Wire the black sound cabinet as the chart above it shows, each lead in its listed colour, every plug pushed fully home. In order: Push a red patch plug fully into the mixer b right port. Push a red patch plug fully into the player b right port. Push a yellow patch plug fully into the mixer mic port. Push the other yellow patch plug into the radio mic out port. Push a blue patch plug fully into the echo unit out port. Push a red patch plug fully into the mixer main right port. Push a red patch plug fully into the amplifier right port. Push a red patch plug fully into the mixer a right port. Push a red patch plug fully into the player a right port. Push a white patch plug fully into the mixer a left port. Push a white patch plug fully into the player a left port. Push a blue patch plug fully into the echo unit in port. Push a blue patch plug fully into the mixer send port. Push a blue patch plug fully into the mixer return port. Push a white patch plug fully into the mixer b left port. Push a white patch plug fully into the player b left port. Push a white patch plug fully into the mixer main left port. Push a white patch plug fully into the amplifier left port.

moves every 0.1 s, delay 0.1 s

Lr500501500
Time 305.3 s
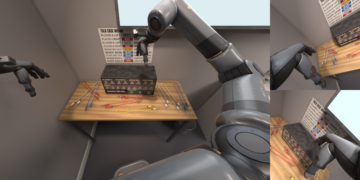C547 R514566371500600500472500596096t517487622i529606624m506607625r482607621e596553316 L399571324500600499528500404096t517513622i529394624m506393625r482393621e377563223 E484547

L501510497498501500500t500495502i499506501m500506500r501506500
L503525493495503501500t500489502i499511501m500512500r501512500
L505541487491505502500i499511501m500512500r501512500
L508554482488506502500t500489500i499512500m500512500r501512500
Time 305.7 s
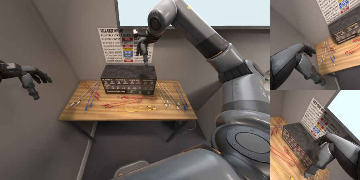C547 R514566371500600499472501596096t517487622i529606624m506607625r482607621e596553316 L399579321499600494525495403087t517505624i528403625m506401625r483402621e377564222 E484547

L510561477487507501500t500490500i499512500m500512500r501512500
L513564472487509500500t500490500i499511500m500512500r501512500
L516562468487509498500t500488500i499511500m500512500r501512500
L518560465487508497500t500489500i499512500m500512500r501512500
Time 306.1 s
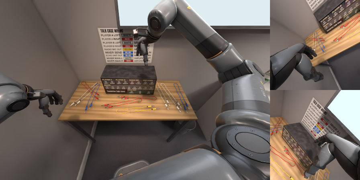C547 R514566371500600499472501596096t517487622i529606624m506607625r482607621e596553316 L405608308497596473512474404058t517492624i527418625m506417625r484418621e379570213 E484547

L520557462488508496500t500490500i499512500m500512500r501512500
L523554459489508495500t500491500i499511500m500512500r501511500
L524552456490507493500t500491500i499506500m500505500r500505500
L524550454490506492500t500498500i500501500m500501500r500504500
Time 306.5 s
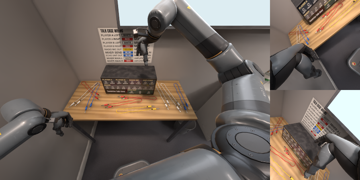C547 R514566371500600499472501596096t517487622i529606624m506607625r482607621e596553316 L415632290500591458498458409032t517480624i525431625m506431625r485431621e382574203 E484547

L523549452490504491500t500491498i499507498m500504499
L521548451490501491500t500498500i500502500m500502500
L523545448491500490500t500495499i500503499
L526541447493498489500t501486497i499507499m500504499
